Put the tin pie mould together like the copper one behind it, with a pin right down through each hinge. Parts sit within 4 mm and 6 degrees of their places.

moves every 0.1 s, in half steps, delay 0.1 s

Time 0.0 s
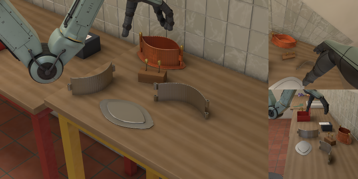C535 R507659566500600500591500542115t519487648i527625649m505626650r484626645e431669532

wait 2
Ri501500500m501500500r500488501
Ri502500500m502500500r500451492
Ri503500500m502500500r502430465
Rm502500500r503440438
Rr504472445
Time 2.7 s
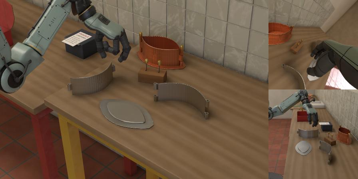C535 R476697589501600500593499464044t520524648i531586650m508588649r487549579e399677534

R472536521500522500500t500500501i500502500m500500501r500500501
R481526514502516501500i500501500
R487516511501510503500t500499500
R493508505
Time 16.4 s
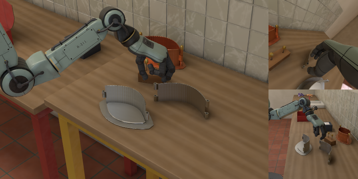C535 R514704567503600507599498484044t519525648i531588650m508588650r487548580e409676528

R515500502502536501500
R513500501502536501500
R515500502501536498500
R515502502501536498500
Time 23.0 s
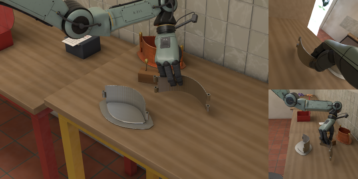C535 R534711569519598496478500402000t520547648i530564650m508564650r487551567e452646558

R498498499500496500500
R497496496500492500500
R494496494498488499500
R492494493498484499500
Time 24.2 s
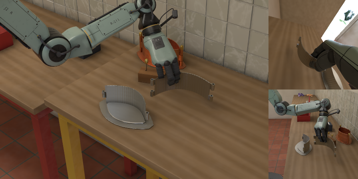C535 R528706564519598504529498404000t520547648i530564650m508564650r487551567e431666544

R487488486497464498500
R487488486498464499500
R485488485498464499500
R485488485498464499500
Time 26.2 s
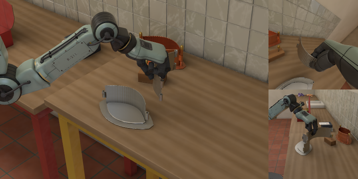C535 R513692549508598520599490509000t520547648i530564650m508564650r487551567e402678520

R484490487500464500500
R481492485500464500500
R477494483501462498500
R473498483501462498500
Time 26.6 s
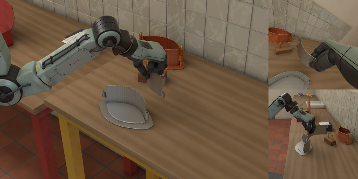C535 R509690547503598521593489536000t520547648i530564650m508564650r487551567e405678518

R467502481501464498500
R465506481503464499500
R463508480502464501500
R462508479500464500500
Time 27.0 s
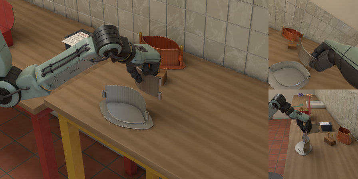C535 R502690542499597523578487561000t520547648i530564650m508564650r487551567e405678516

R459510479500462500500
R459510479502464501500
R462514481502466501500
R466518483502468501500
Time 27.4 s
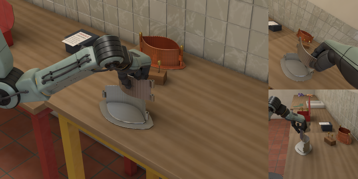C535 R493692538494597522558485580000t520547648i530564650m508564650r487551567e406677514

R471526486502474501500
R476534489501480503500t500518493
R483542493499486502500
R490546494500490500500
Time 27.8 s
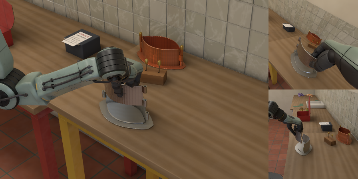C535 R486698534490597522541484590000t520547648i530564650m508564650r487551567e406677513

R495550497
R498548499
R500540500
R500532500
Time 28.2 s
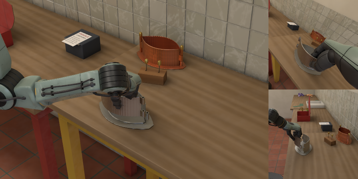C535 R485709534489597521537484592000t519547648i530564650m508564650r487551567e404678514

R500522500
R500514500
hold
hold
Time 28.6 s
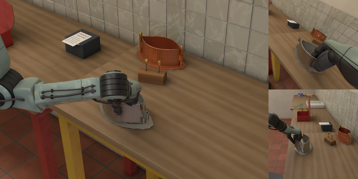C535 R485714534489597521537484592000t519547648i530564650m508564650r487551567e403678514

hold
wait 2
R499504502499500502500
R499508502498500503500
R501512503
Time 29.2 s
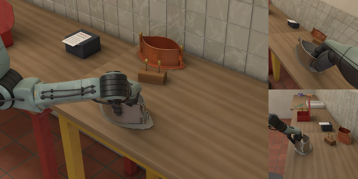C535 R485715534488597521537485592000t519547648i530564650m508564650r487551567e403678514

R501514503498500503500
R503514504
R504512505501500503500
R508510507
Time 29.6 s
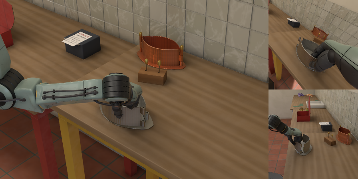C535 R485718534486597519537487592000t519547648i530564650m508564650r487551567e404678514

R509506509500500500500m499489494
R510504510
R509502512
R509502512
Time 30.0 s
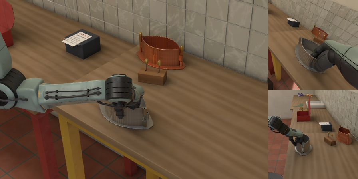C535 R487719536485597519537487592000t519547648i530564650m508563649r487551567e406677514

R509502509
R508502507
hold
hold
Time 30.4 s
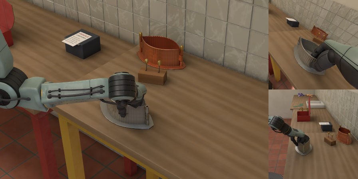C535 R488719538485597519537487592000t519546648i530564650m508563649r486551567e407677514

R501502503
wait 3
R500504500t500509497i499495498m500495497
R500506500t501500500i500499500m500499500
Rt500499500i500501500m500501500
hold
Rt499500500i500501500m500501500
Rt500500499i500502500m500501500
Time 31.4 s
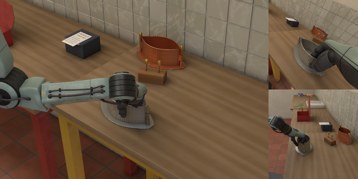C535 R489719538486597519537487592002t520544648i530565650m508565649r487551567e407677514

Rt500496500i500505500m500505500r500500501
Rt500490500i500510500m500511500r500499505
Rt500487500i500512500m500513500r500496508
R500502500t500488500i500512500m500513500r500498511
R500498500t500494500r500499508
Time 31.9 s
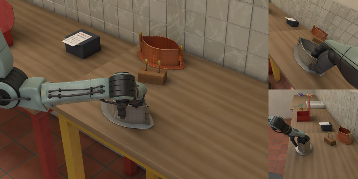C535 R489719538486597519537487592020t520535648i530574650m508575649r487550571e406677514

R499492502r500500508
R499480502r500500509
R500468500r500500503
R496458503r500500498
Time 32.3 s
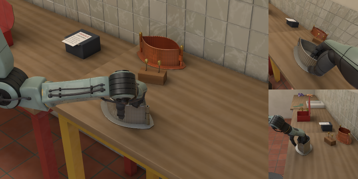C535 R489717539485597520537487592034t519529648i530582650m508582649r487548582e407677514

R492454507497502501500r500500496
R488456518497506498500
R483460530497508498500
R485468544497512498500
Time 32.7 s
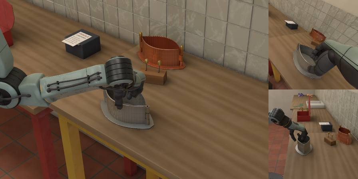C535 R487707541487597518540488591034t520529648i530582650m508583649r487548580e404678515

R489476556495514497500
R498488570493516496500
R508494580491518495500
R520498587491518495500
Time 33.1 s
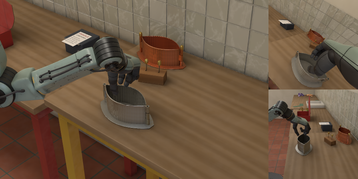C535 R485702552491598515548492587034t520529648i530582650m508583649r487548580e400678518

R535500588494518494500
R543500591494518494500
R547500593493518496500
R550500592493518496500
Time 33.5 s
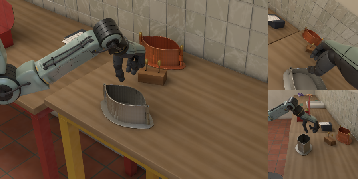C535 R492702571495599509560496580034t520529648i530582650m508583649r487548580e402678521

R548500591494516494500
R545500584494514494500
R540500575493514496500
R532500561495512497500
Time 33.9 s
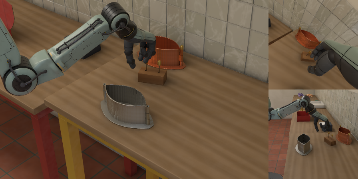C535 R502702591498600504569498572034t520529648i530582650m508583649r487548580e412676529

R526500549497510498500
R518500533
R512500520499504497500
R506500510
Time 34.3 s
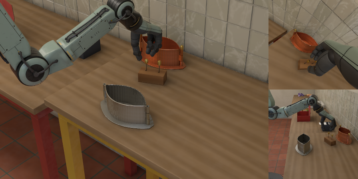C535 R507702602499600500574500567034t520529648i530582650m508583649r487548580e419672537

hold
hold
hold
hold
R500502500t500503500i500498500m500498500
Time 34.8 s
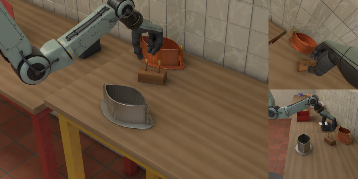C535 R508702603500600500575500566034t520529648i530582650m508583649r487548580e419672537

R501506503t500504500i500496500m500496500
R501512503
R500516504t500503500i500496500m500496500
R500520504t500503500i500496500m500496500
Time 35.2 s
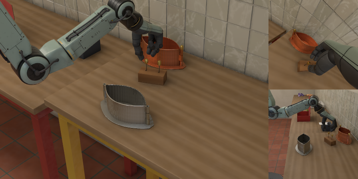C535 R508705604500600500575500566026t520533648i530578650m508578649r487548580e419673537

R500522504t500503500i500496500m500496500
R499520502t500503500i500496500m500496500
R500516500t500503500i500496500m500496500
R500512500t500503500i500496500m500496500
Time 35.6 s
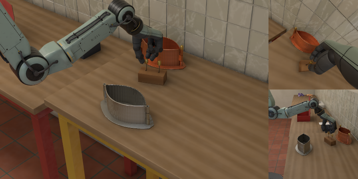C535 R508708604500600500575500566019t520536648i530573650m508574649r487548580e418673537

R500508500t500503500i500496500m500496500
Rt499503500i500496500m500496500
Rt499504500i500496500m500496500
Rt500504500i500495500m500496500
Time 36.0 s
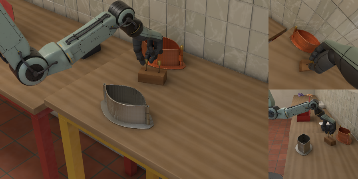C535 R508710604500600500575500566010t520540648i530569650m508569649r487548580e418673537

Rt500504500i500495500m500496500
Rt500499500i501500500m500495500
Rt501503499i500499499m500500499r500500499
Rt501506498i499498499m500500499r500500497
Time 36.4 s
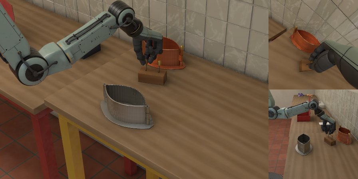C535 R508710604500600500575500566006t519540649i531566650m508565650r487548580e417673537

Rt500505499r500500496
Rt500504499
Rm499498499r500500497
Rr500501497
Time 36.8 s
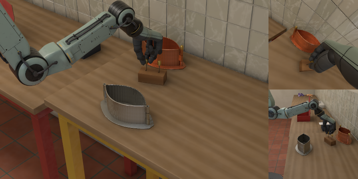C535 R508710604500600500575500566005t519542648i530566650m508567649r487548576e417673537

hold
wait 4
Rt500504499i500497499m500499500r500501499
hold
hold
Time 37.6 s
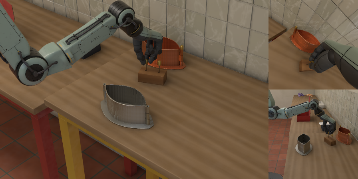C535 R508710604500600500575500566005t519542648i531566650m508566649r487549573e417673537

hold
Rr500500499
hold
Rt500505499
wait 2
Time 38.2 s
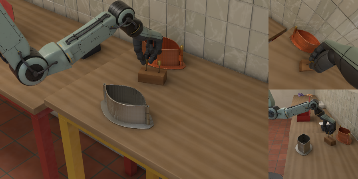C535 R508710604500600500575500566004t519543648i531566650m508566650r487550572e417673537

Rt501504499i499497499m500498499r500499500
hold
hold
Rr500499500
hold
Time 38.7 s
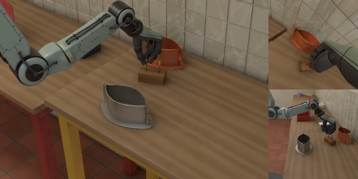C535 R508710604500600500575500566004t519543648i531566650m508566649r487548572e417673537

Rr500499500
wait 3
R500494500
R500488500
R500478500
R500468500
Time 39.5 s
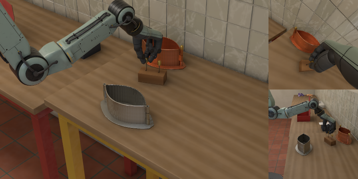C535 R508707604500600500575500566004t519543648i531566650m508566649r487548572e418673537

R500458500
R500450500
R499446493499500502500
R497444485
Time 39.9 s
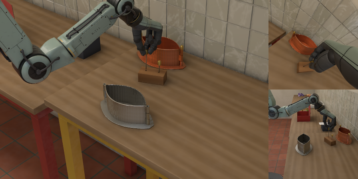C535 R508697604500600500575500566004t519543648i531566650m508566649r487548572e420672538

R493450471
R488460456
R486470439
R481478428498498499500
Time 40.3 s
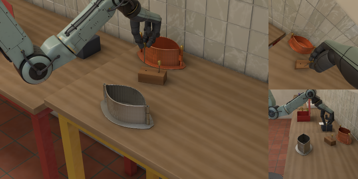C535 R506688595500600500575500566004t519543648i531566650m508566649r487548572e420672535

R479486415
R476490407
R476494404
R476494404497500501500
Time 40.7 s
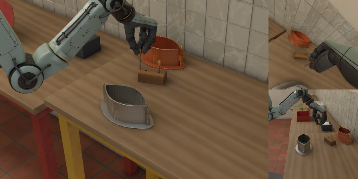C535 R501685578501600500574499567004t519543648i531566650m508566649r487548572e415675529

R478494403
R484494406497498501500
R496494408
R509494414
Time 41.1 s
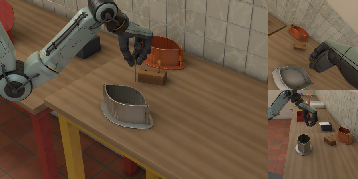C535 R498683554502600499574499568004t519543648i531566650m508566649r487548572e409677521

R521494425498500499500
R529494436
R533496450497500501500
R532496463
